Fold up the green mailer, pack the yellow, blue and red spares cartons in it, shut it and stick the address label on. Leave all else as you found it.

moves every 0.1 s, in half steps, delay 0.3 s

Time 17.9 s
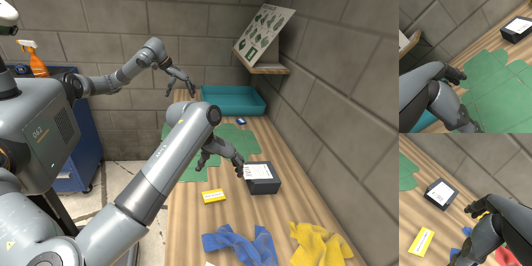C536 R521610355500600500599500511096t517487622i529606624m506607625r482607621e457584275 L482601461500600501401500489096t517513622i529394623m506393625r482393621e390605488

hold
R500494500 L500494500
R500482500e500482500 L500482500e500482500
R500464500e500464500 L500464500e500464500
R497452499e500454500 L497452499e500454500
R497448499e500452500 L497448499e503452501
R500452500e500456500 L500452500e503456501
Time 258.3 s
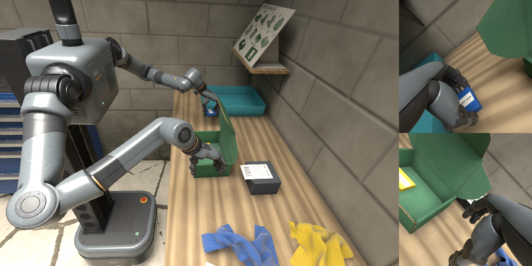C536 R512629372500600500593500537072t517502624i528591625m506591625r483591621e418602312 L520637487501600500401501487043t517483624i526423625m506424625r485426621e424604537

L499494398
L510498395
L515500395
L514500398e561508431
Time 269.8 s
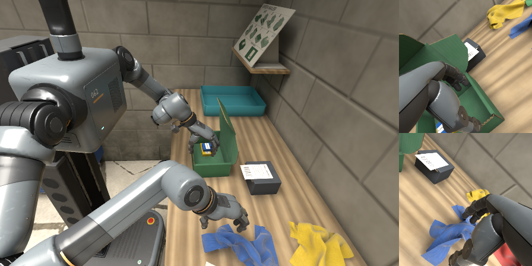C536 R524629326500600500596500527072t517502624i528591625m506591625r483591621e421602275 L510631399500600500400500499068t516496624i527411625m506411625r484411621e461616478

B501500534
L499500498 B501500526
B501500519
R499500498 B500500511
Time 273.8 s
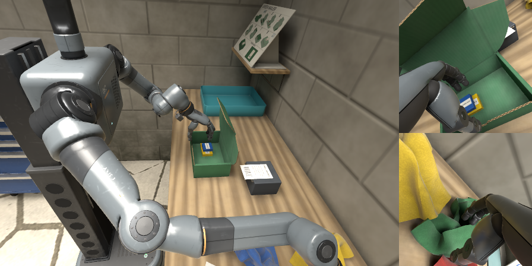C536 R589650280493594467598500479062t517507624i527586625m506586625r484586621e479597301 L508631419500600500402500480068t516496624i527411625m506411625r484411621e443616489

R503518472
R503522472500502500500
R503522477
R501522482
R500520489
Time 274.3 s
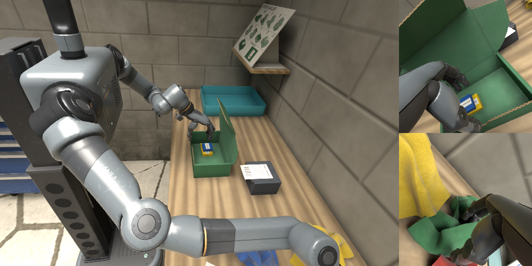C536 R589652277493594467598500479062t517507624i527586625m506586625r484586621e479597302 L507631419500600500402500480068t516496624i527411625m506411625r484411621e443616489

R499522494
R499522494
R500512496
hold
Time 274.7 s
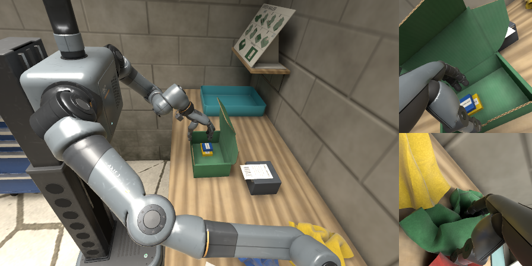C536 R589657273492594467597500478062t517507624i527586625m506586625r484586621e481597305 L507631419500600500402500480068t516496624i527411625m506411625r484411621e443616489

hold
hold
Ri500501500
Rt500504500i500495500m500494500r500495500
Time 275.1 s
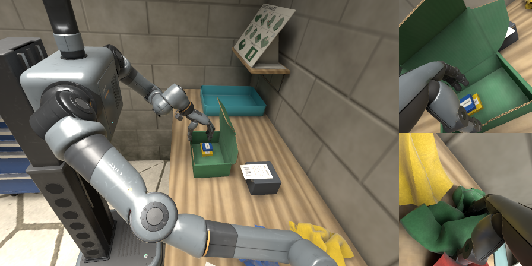C536 R589659273493594467598500478062t517507624i527585625m506586625r484586621e482597306 L507631419500600500402500480068t516496624i527411625m506411625r484411621e443616489

Rt500510500i499489500m500489500r501489500
Rt500510500i499488500m500488500r501489499
Rt500510500i499489500m500495500r500495499
Rt500497500i499495500m500501500r500495500
Rt500504499i500497499m500498499r500495500
Rt501512498i500493499m500495499
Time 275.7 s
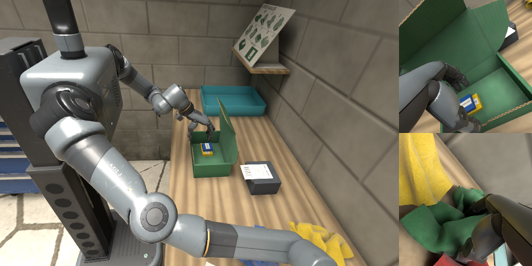C536 R590659273493594467598499478046t517515624i526578625m506577625r485577621e482597306 L507631419500600500402500480068t516496624i527411625m506411625r484411621e443616489

Rt502520497i499491498m500494499
Rt501518497i499490498
Rt501519497i499488498m500492499r500498500
hold
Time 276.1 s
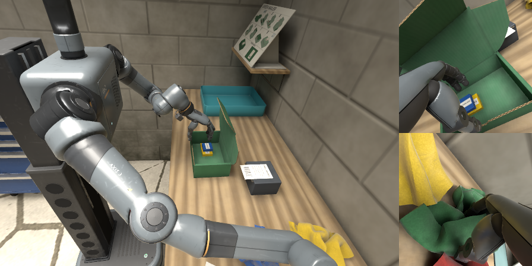C536 R589659273493594467598499478045t517514624i526576625m506576624r485571621e482597306 L507631419500600500402500480068t516496624i527411625m506411625r484411621e443616489

Rm500492498
Rr500497499
hold
R500494504
R499478512
R499460522
R497450532
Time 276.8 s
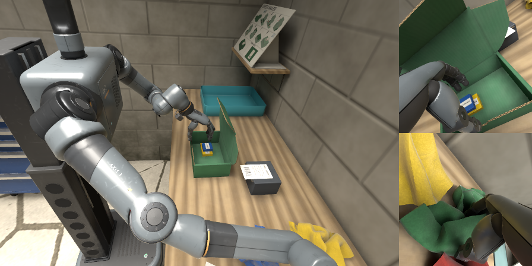C536 R589659273493594466598499478043t516516624i526575625m506575625r485569621e482597306 L507631419500600500402500480068t516496624i527411625m506411625r484411621e443616489

R493448543e488492477
R491448554e488492477
R489452564
R488454571
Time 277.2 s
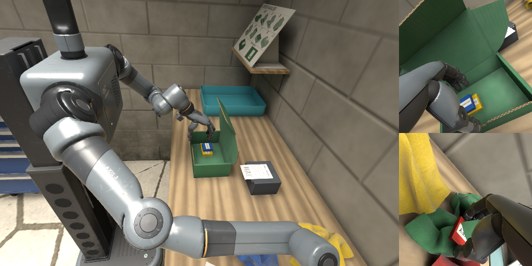C536 R589654276493594467598500478043t516516624i526575625m506575625r486568620e479597303 L508631419500600500402500480068t516496624i527411625m506411625r484411621e443616489

R488456577
R492464585
R493470593
R495474596
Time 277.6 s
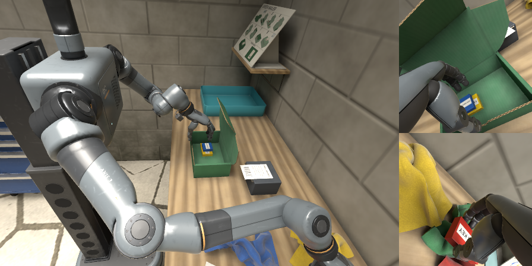C536 R587642291493594466598499478042t516516624i526575625m506575625r486568620e477597299 L508631419500600500402500480068t516496624i527411625m506411625r484411621e443616489

R497480571t503519496
R498492534
hold
hold
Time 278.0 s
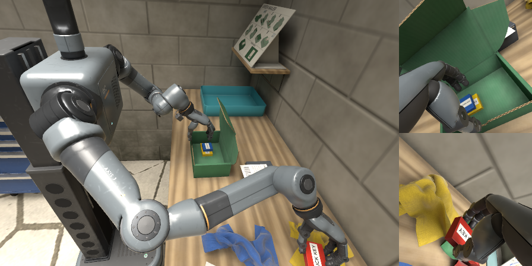C536 R585635310493594467598500478042t516516624i526575625m506575625r486568620e479598303 L507631419500600500402500480068t516496624i527411625m506411625r484411621e443616489

hold
R500498500
hold
R498496501 L501500502
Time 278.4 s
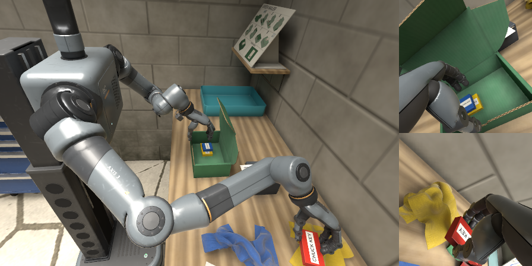C536 R585634315493594467598500478042t517516623i526575625m506575625r486568620e480599305 L507631419500600500402500480068t516496624i527411625m506411625r484411621e443616489

hold
hold
hold
B499500500
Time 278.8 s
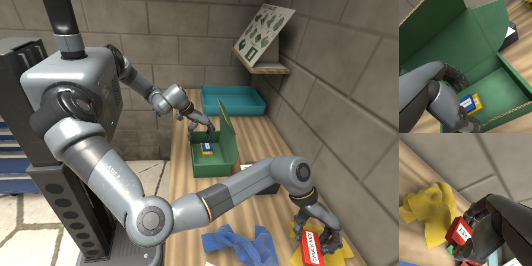C536 R585634315492594467598500478042t517516623i526575625m506575625r486568620e480598305 L508631420500600500402500480068t516496624i527411625m506411625r484411621e443616489

B490500498
B475500494
B461500490
B454501487
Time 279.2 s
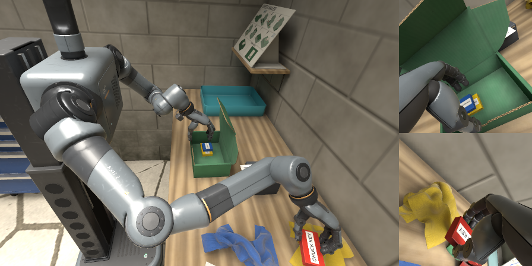C536 R584634314492594467598500478042t517516623i526575625m506575625r486568620e480598305 L507631420500600500402500480068t516496624i527411625m506411625r484411621e443616489

B454501486
B462501490
B477500496
L511506504
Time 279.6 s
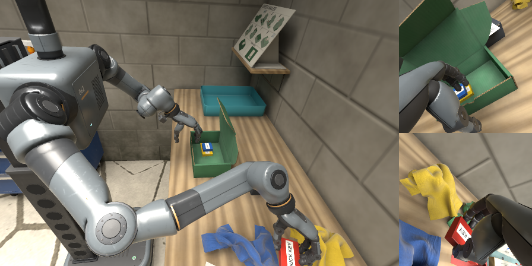C536 R564633306491594467597500475042t517516623i526575625m506575625r486568620e463598300 L491631413500600500401500483068t516496624i527411625m506411625r484411621e430616486

hold
hold
hold
hold
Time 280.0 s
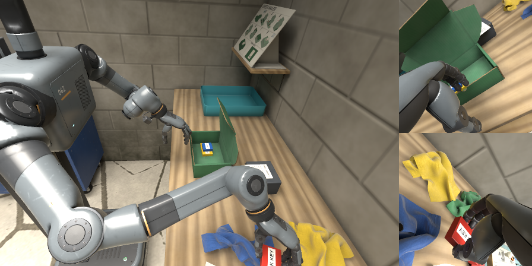C536 R555633303491594467596500473042t517516623i526575625m506575625r486568620e450599297 L483631411500600500401500484068t516496624i527411625m506411625r484411621e421616484

hold
hold
hold
hold
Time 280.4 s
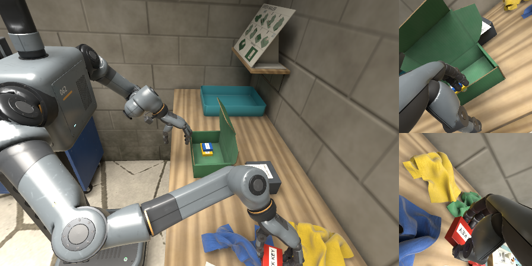C536 R555633303491594467596500474042t517516623i526575625m506575625r486568620e451598298 L483631411500600500401500484068t516496624i527411625m506411625r484411621e421616484

hold
R478496538500494500500 L513488538497502499500t500496500i500504500m500505500r500505500
R456496579500486500500 L530478577493502499500t500490500i499510500m500511500r501511500
R448496595500484500500 L533476595493502499500t500489500i499511500m500512500r501512500
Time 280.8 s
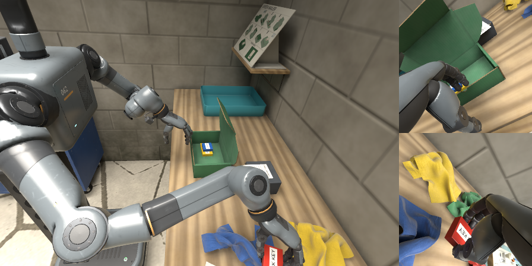C536 R555634303491594467596500473042t517516623i526575625m506575625r486568620e451598298 L483631411500600500401500484068t516496624i527411625m506411625r484411621e421616484

R447494593500484500500 L533474595493502499500t500490500i499511500m500511500r501511500
R448496591500484500500 L533474590493502499500t500492500i500505500m500505500r500505500e461470550
R450498590500484500500 L534474588493502499500t500498500i500504500m500503500r500503500
R451498592501484502500e497514512 L535476589495502498500t500497500
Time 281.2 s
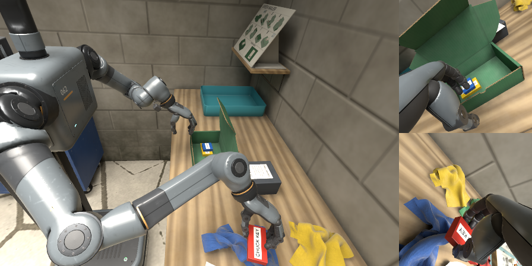C536 R547633319495594466599500483042t517516623i526575625m506575625r486568620e447602297 L489627427500600496401500486048t517486624i526422625m506422625r485422621e415613492

R451498592501484502500e500512515 L535476589494504496500t500497499i500504499m500502499
R451496592501486502500e503514521 L538472586492502497500t500498500i500501500m500501500
R450498590500486500500e505516526 L542468584490502498500i500499500
R455498592500486500500e510514533 L547462577490502498500
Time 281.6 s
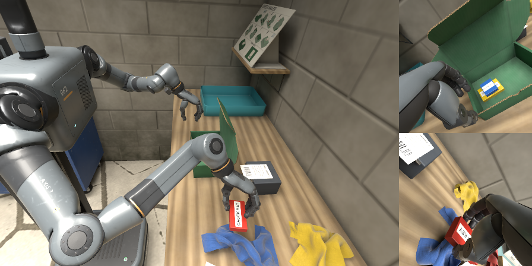C536 R536632339499594466600499495042t517516623i526575625m506575625r486568620e445606299 L497621447501600491401500488038t517481624i526427625m506427625r485426621e407606502

R461498594501488502500t501519497m500492498 L552456569490500498500
R469498597501490502500 L562450560488500499500
R472500600500494500500 L568448544486500498500
R479500601500496500500 L574456509487500495500
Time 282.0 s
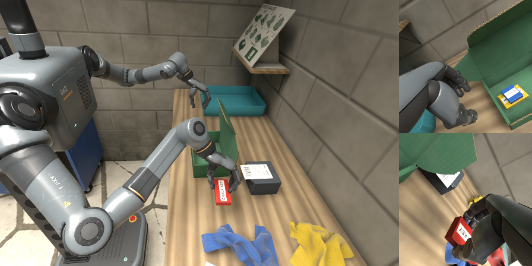C536 R526632359503594466600499506042t517516623i526575625m506575625r486568620e446610304 L507614464502599483401500490036t517480624i526427625m506427625r485427621e405602506

R485500600 L576470473489498496500
R490500601e530492577 L572482444491498495500
R490502601e526488578 L560492434493500494500
R490502601e520488581 L534498454497500497500
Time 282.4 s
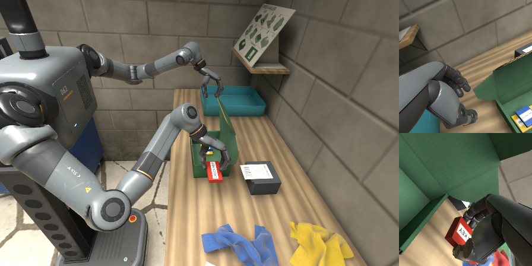C536 R520632381504594466599500510042t516516623i526575625m506575625r486568620e451612317 L523604470503596474401501490036t517480624i526427625m506427625r485427621e416597505

R490506601e515484579 L510500483
R493526584e516480556
R499550562e510484537
R507570530e497502519
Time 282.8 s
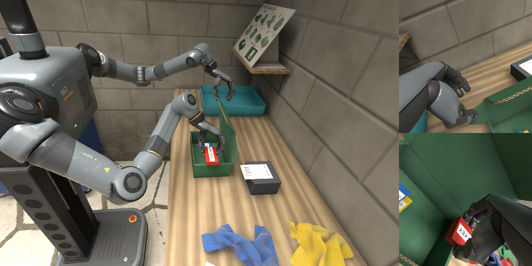C536 R519633403503594466599500510042t516516623i526575625m506575625r486568620e456610335 L533602459505595470401502490036t517479624i526427625m506427625r485427621e428596498

R510578507e488512507
R507574497
R504560498
R502544499
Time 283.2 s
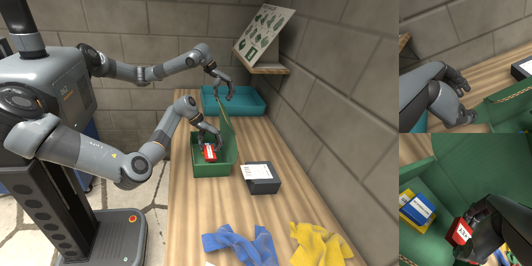C536 R519645415503594466599500510042t516516623i526575625m506575625r486568620e458607345 L533602459505595470401502489036t517479624i526427625m506427625r485427621e428596498

R500532500
R500518500
hold
hold
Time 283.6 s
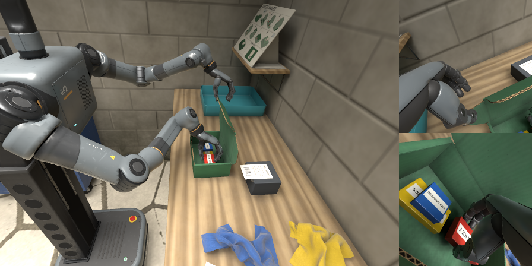C536 R520657415504594466599500510042t516516623i526575625m506575625r486568620e455610346 L533602459505595470401502490036t517479624i526427625m506427625r485427621e428596498

hold
hold
Rt503519497
R499500498
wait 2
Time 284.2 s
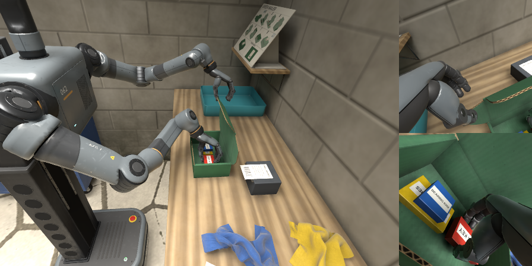C536 R520658415504594466599500510042t516516623i526575625m506575625r486568620e455610346 L533602459505595470401502490036t517479624i526427625m506427625r485427621e428596498

hold
R500500500t501510499i500494499m500496499
Rt499500500i500499500m500499500
R500500500t500499500i500501500m500501500r500501500
Rt500499500i500502500m500502500r500502500
Rt500499500i500503500m500503500r500503500
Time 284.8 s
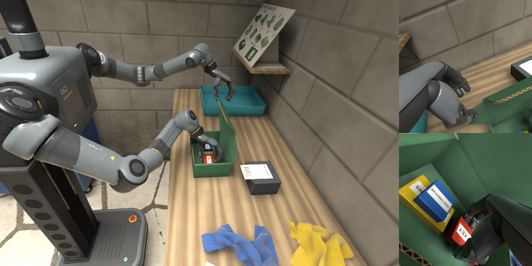C536 R520658415504594466599500510043t517516624i526575625m506575625r486568620e455610346 L533602459505595470401502490036t517479624i526427625m506427625r485427621e428596498

Rt500498500i500503500m500503500r500503500
Rt500493500i501508500m500508500r499513501
Rt500492500i501510500m500510500r499515501
Rt500494500i501507500r499514500
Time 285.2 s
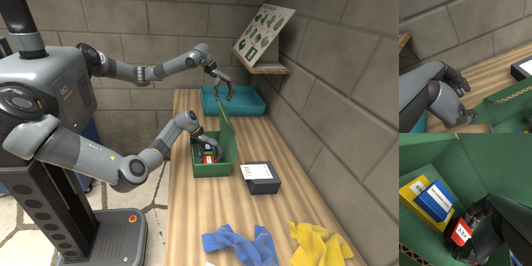C536 R520659415504594466599500510048t517513624i526577625m506577625r485569620e455610346 L533602459505595470401502490036t517479624i526427625m506427625r485427621e428596498

hold
hold
Rr500501500
hold
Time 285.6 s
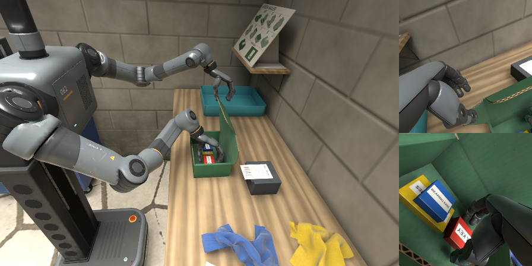C536 R520659415504594466599500510065t517506624i527587625m506587625r484585621e455610346 L533602459505595470401502490036t517479624i526427625m506427625r485427621e428596498

R500502500t500501500
hold
R499502498
R498486501
R498456505
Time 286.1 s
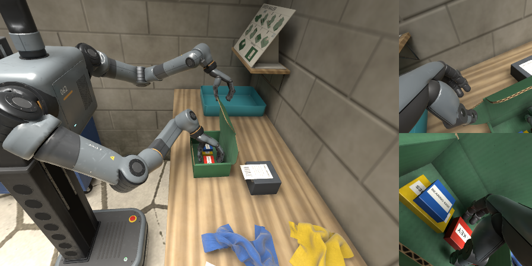C536 R520659415504594466599500510066t517505624i527587625m506588625r484588621e455610346 L533602459505595470401502490036t517479624i526427625m506427625r485427621e428596498

R494432507
R491424504e516482497
R487424499e517482495
R485422496e517480495
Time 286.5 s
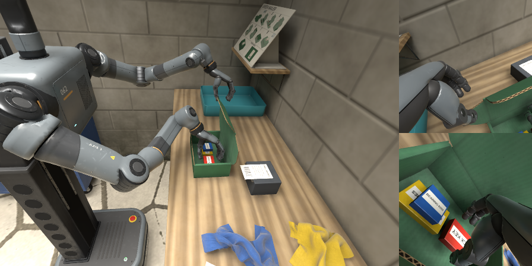C536 R520653415504594466599500510066t517505624i527587625m506588625r484588621e455610346 L533602459505595470401502490036t517479624i526427625m506427625r485427621e428596498

R487440495e517480495
R493472499
hold
hold
